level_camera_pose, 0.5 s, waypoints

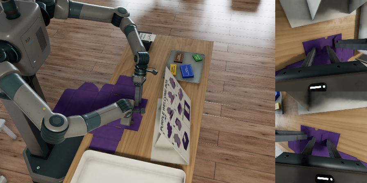R -82 1310 1021, 13 87 47, -22 49 -84, 51. L -54 1310 1128, -12 87 -48, -22 -49 -84, 50. Base. Camera 1345, -3 73 68, 100 4 0
R479827505513587547478549416051 L486827532488587452478451416050 B500500500

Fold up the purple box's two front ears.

R478818499511591540477541412050 L488818538489591460477459412050
